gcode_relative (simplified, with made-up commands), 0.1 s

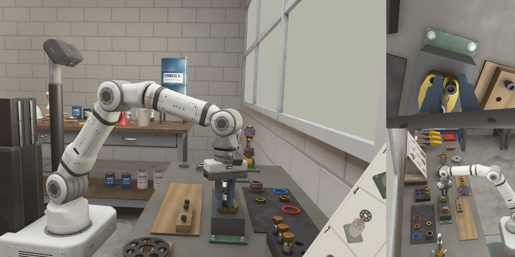R 638 -167 92, 1 1 -100, -89 -45 -1, 21. Base. Camera 679 -957 397, -16 98 -13, 99 17 2

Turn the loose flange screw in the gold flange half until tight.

G91 G1 X-0.4 Y-0.2 Z-0.1 A0.0 B0.0 C-0.4 S12.1
